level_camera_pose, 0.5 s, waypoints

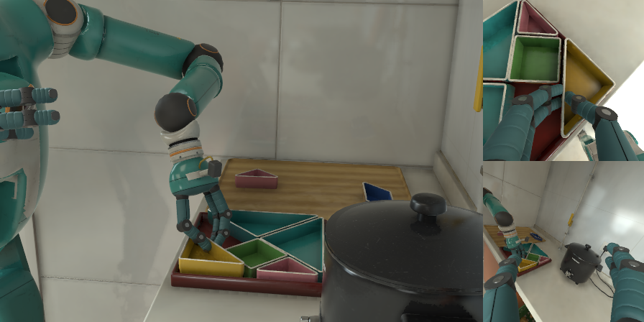R -235 183 671, 87 7 48, 46 -42 -78, 126, tips 0 -75 146, 12 74 147, -12 74 147. L -48 477 966, 28 88 -38, -80 -1 -60, 0, tips 0 8 145, 12 -7 146, -12 -7 146. Base. Camera 521, 0 32 95, 100 -1 0
R441546418587507548546458422126t500500500i500500500m500500500 L488619492528588462420499440000t500500500i500500500m500500500 B500500500

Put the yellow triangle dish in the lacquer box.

L487622491528588462420499440000t500471482i500523488m500523488
